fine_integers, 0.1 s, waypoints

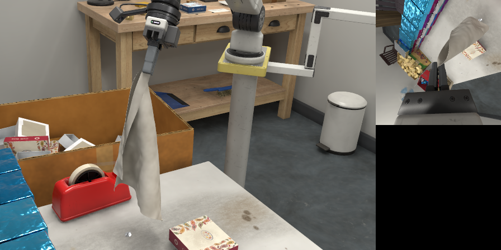R 805 -127 1196, 52 -9 -85, -85 -2 -52, 2. Camera 1634 124 1497, -88 -18 -44, -22 97 5
80514,-12748,119564,-19372,19477,-6475,176

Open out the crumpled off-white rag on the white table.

80502,-12711,119651,-19430,19518,-6378,146
